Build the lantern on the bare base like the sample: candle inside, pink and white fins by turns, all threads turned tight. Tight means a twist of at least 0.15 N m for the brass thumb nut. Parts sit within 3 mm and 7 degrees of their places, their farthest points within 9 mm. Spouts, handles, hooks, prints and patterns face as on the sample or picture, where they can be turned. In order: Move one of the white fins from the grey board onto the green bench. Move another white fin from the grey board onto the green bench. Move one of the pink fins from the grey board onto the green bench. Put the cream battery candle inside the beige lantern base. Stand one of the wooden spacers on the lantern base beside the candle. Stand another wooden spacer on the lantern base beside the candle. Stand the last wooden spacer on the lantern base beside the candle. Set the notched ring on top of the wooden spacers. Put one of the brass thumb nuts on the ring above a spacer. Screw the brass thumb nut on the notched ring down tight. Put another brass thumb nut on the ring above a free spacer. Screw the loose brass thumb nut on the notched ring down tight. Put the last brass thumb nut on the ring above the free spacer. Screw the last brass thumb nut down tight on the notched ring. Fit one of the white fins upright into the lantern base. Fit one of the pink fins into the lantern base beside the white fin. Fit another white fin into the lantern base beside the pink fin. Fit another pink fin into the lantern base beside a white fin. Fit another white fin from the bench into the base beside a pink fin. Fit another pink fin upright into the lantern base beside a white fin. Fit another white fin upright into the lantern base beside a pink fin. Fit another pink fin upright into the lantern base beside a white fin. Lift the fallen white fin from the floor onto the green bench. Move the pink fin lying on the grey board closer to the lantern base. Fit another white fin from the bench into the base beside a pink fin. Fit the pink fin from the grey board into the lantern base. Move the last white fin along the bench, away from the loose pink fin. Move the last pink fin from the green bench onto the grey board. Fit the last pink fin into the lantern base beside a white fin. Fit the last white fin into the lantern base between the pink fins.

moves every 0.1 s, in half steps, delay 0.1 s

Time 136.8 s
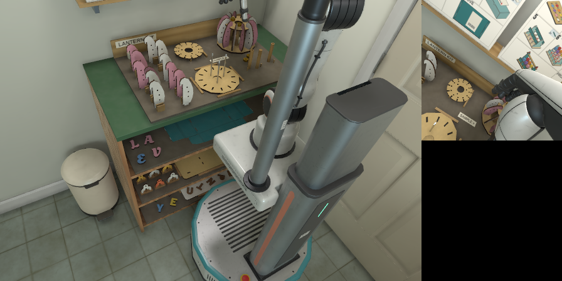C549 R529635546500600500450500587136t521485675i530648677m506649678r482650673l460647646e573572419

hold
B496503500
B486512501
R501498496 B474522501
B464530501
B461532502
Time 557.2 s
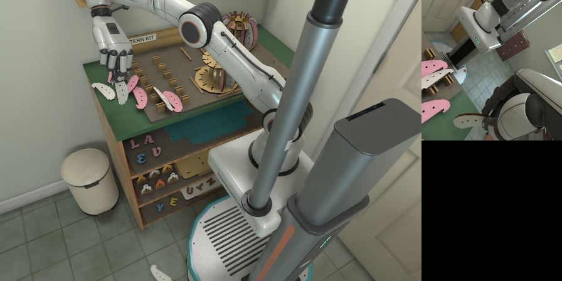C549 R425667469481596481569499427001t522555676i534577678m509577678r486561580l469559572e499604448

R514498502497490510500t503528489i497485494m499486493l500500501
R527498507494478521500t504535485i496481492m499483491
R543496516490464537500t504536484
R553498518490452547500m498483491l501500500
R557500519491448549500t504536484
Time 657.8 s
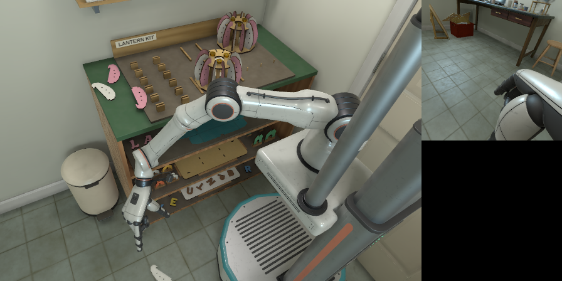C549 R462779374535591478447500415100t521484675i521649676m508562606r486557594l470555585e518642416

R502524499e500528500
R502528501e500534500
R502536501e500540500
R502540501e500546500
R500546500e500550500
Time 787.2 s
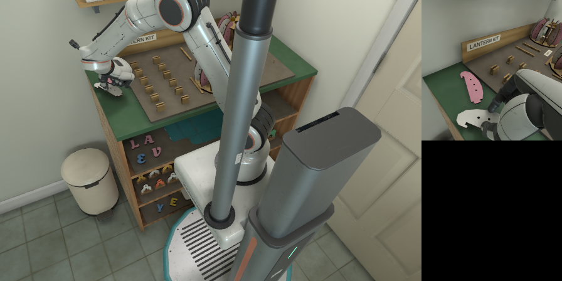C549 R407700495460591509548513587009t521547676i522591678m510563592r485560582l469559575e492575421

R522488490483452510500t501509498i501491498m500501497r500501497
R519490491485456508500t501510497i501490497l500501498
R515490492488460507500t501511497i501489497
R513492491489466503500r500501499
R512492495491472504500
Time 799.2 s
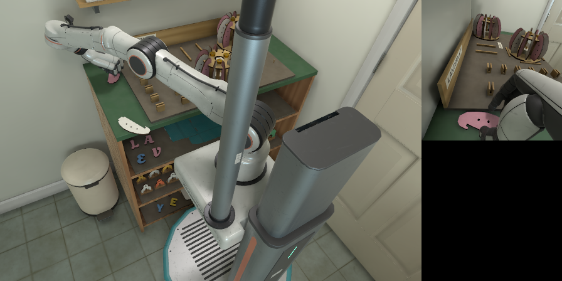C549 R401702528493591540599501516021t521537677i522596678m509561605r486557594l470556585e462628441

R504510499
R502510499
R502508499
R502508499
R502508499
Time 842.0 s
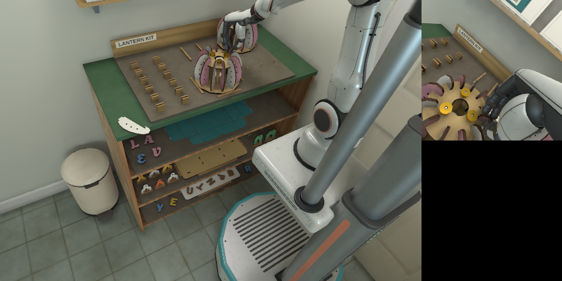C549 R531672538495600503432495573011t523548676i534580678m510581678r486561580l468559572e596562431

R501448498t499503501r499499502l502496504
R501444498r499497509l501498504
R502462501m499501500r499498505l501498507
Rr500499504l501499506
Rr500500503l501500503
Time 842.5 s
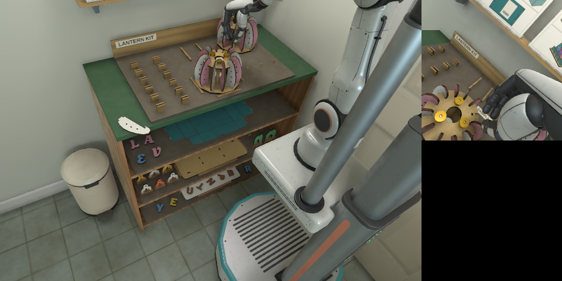C549 R531662538495600503432495573010t522551677i534582678m509582678r486558587l469556580e598561427

R501500498l501500502
R501498496500498500500t500497500i500502500m500502500r500500503l501500503
R495498488499494498500t500496500i500504500m500504500r500500503
R486498475498488493500r500500503
R469496454497478487500t500498500l500500501
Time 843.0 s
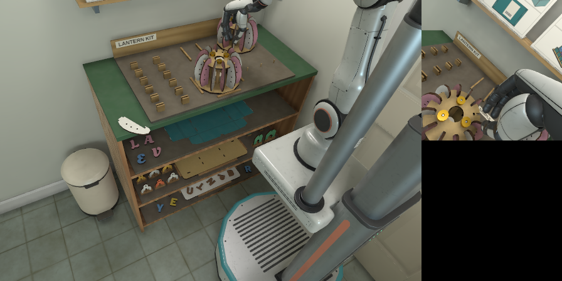C549 R529662535497600502428497570017t522548677i534585678m509586678r486558592l470556584e597561427

R455494431495468482500r500499502l500500501
R445496414494460477500
R439498406493456473500
R436504403493456473500
R437510399493458473500
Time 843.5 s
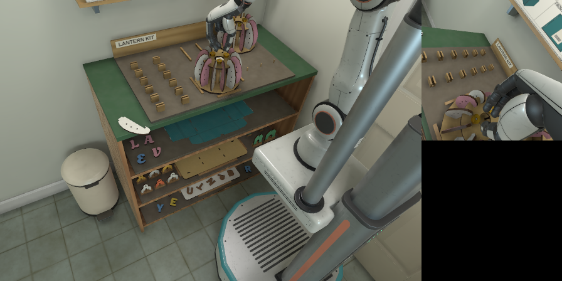C549 R516661513519598501410517540018t522547677i534586678m509586678r486557594l470555585e594561425

R438520402493460473500
R439528400494462471500
R438538402497462472500
R440544404499460473500
R442548403504458472500
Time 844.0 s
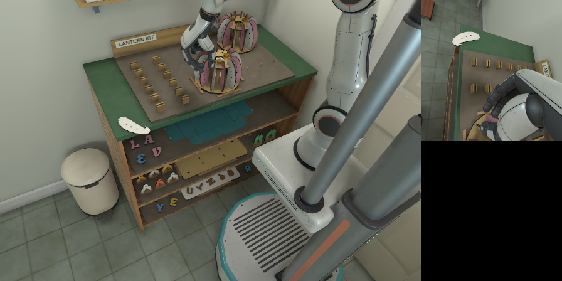C549 R500670487544589511410543505018t522547677i534586678m509586678r486557594l470555585e582563427

R446550406508456473500
R446554404511450474500
R448558404514446473500
R454558406518442474500
R458556413519440476500
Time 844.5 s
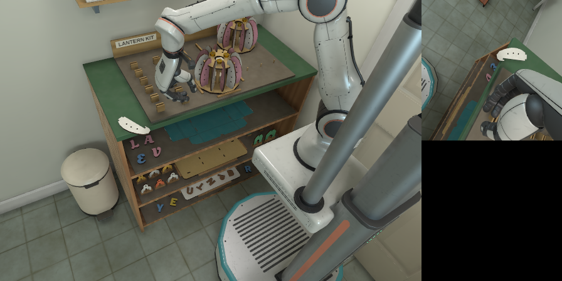C549 R486684463552572546431567474018t522547677i534586678m509586678r486557594l470555585e563570423

R463554417519440476500
R466552422521438477500
R468548429522438479500
R471548432524438480500
R470548436525440478500
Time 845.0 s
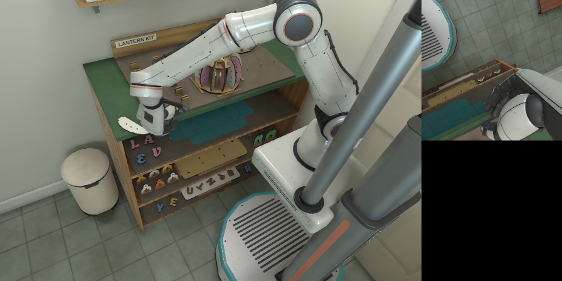C549 R475697445528547584468587461018t522547677i534586678m509586678r486557594l470555585e549578410

R468548437527440478500
R462548442532442482500
R457548446537444486500
R447544458539450494500
R444538470537458502500
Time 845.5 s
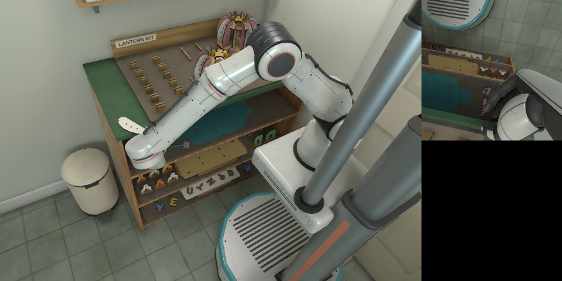C549 R461708431485515598498599484018t522547677i534586678m509586678r486557594l470555585e537592393

R455526483528472504500
R469514493519484505500
R485504500
hold
hold
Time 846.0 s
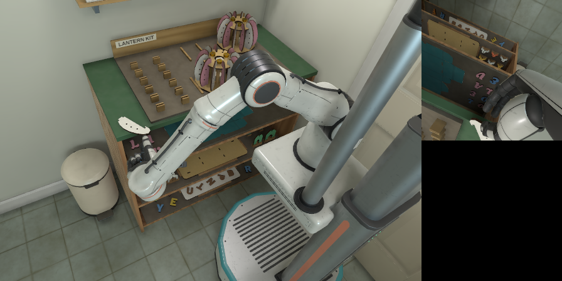C549 R453711428471500596497600499018t522547677i534586678m509586678r486557594l470555585e532601388

hold
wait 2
R503498503
R503498505
hold
hold
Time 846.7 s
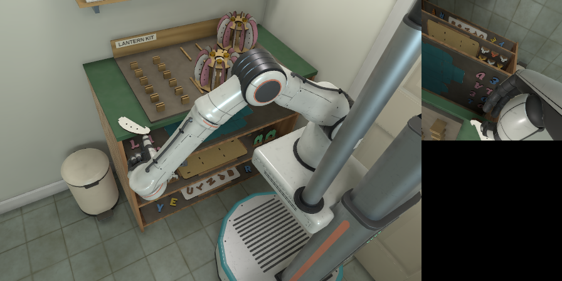C549 R453711428471500596497600499018t522547677i534586678m509586678r486557594l470555585e533600388

hold
R498500508
R495500517502500501500
R495500526
R494500527
R494500527
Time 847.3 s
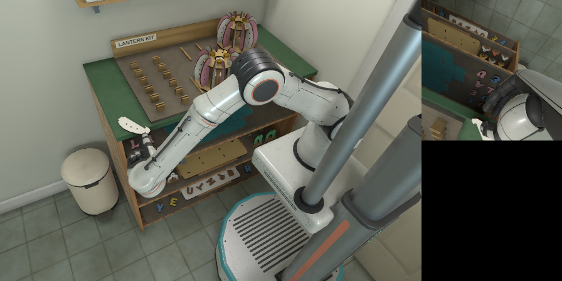C549 R452711432471499596496600500018t522547677i534586678m509586678r486557594l470555585e532601391

R493498525
R493498523
R496498522
hold
R501498502
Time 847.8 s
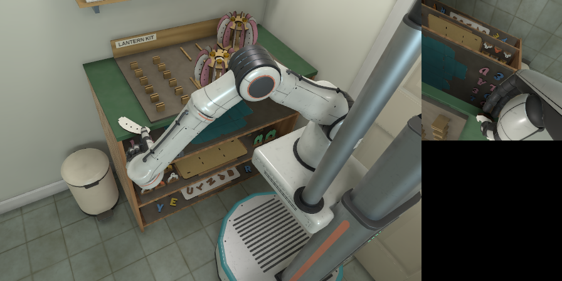C549 R450712439471499596497600500018t522547677i534586678m509586678r486557594l470555585e531601393

hold
R502498501t500505500i500494500m500495500
hold
Rt500505500i500493500m500495500
Rt500504500i500493499m500495500
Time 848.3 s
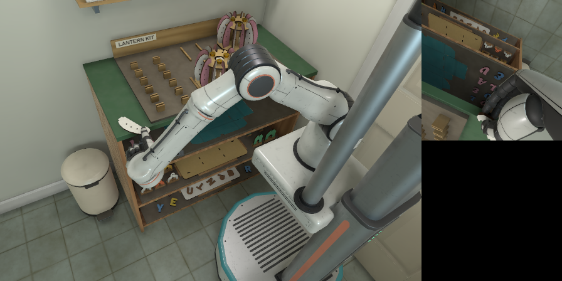C549 R449711439471499596497600500008t522552677i534580679m509582678r486557594l470555585e531601394

Rt500504500i500493499m500495500
Rt500504500m500495500
Rt500501500i499499500m500499500
Rt501510496i498496498m500496497r500500498l501500498
Rt502520493i497491496m499492495r500500496l501500496
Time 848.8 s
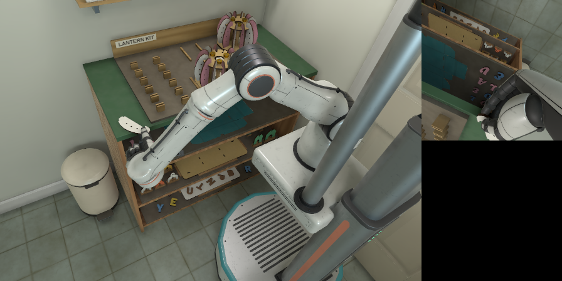C549 R450711439471499596497600500003t522553677i534576678m509578678r486557593l470555584e531601393

Rt502526490i497487495m499488494r500500496
Rt502524491m499489495r500500496l501501496
Rr500500496l501501496
Rr500501496
R502494501r500501496l500501497
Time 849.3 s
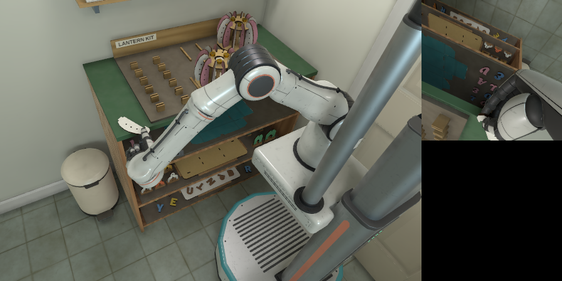C549 R450711439471499596497600500000t521555676i534575678m509577678r486557587l470557578e531601394

R502488501r500501496l500501497
R502482501
R502474501r500501496l500501497
R502464501
R502456501
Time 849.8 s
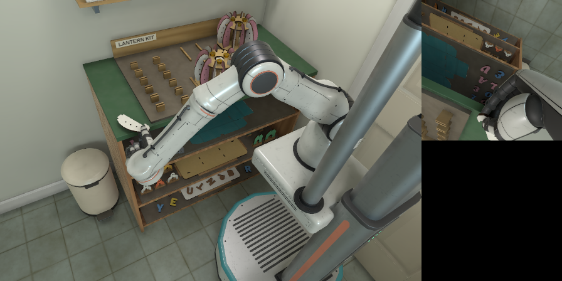C549 R449706439471499596497600500000t521555676i534575678m509577678r486559581l469558574e533597394

R502456501r499502498l500501498
R502466501
R502484501
hold
hold
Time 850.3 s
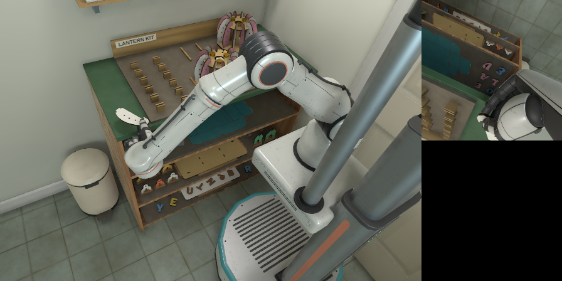C549 R450699439471499596497600500000t521555676i534575678m509577678r486560579l469559572e536593395

hold
hold
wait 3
R509492505494512507500
R518484511488524513500
R524476519482536518500
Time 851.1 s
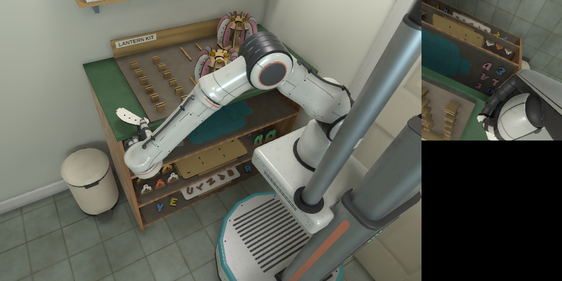C549 R451699439477501597493600497000t521555676i534575678m509577678r486560579l469559572e536593396

R531472523478546521500
R532468526475550524500
R534468528475552524500
R533468530475552524500
R533468530475550522500
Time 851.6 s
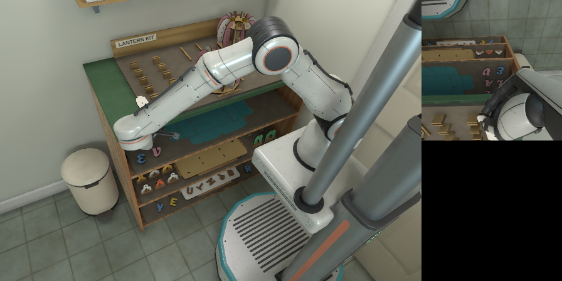C549 R461693446517522596470594484000t521555676i534575678m509577678r486560579l469559572e541586404

R536468533476550520500
R536468533476552520500
R538468536476552520500
R538468536476550520500
R541468539474552518500
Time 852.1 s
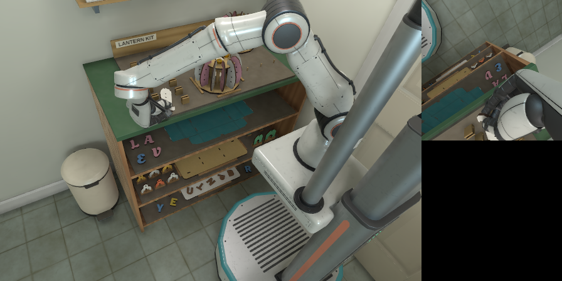C549 R472686453551549571444581484000t521555676i534575678m509577678r486560579l469559572e549579415

R544468542474552518500
R546468544476552518500
R548468543476552518500
R552468546477552516500
R555468549477552516500
